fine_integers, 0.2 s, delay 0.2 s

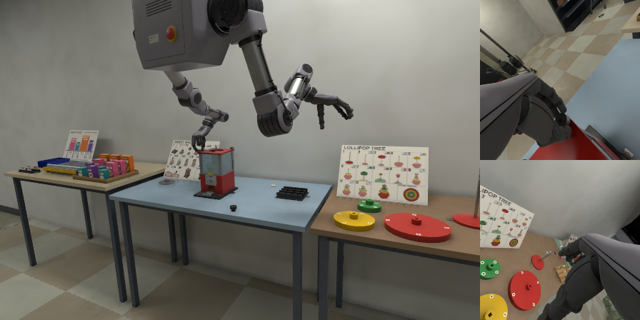R 480 -353 434, 5 -39 -92, 70 -64 31, 96, tips 15 -12 123, 26 105 124, 5 106 125, -16 106 122, -40 102 103. L 463 431 270, 0 1 -100, 99 -16 0, 22, tips 15 -28 125, 22 -65 125, 5 -65 125, -11 -40 66, -27 -38 59. Base. Camera -695 -764 524, 77 60 -20, 61 -79 -4
48008,-35348,43415,25429,10571,-1495,9600,1503,-1207,12306,2592,10544,12443,500,10634,12532,-1610,10620,12174,-3972,10203,10318,46259,43113,27033,-23844,-20356,-39,2204,1470,-2782,12462,2206,-6489,12525,500,-6483,12509,-1129,-3990,6613,-2705,-3761,5915,0,0,0

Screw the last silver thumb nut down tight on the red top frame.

47976,-35368,43425,25429,10572,-1498,9600,1499,-1201,12307,2591,10539,12445,500,10631,12533,-1610,10615,12175,-3972,10200,10320,46371,43096,26965,-29405,-10870,-21,61,1749,-5198,11622,2082,-5338,12179,500,-5355,12048,-1129,-3990,6313,-2705,-3761,5715,-1,9,0
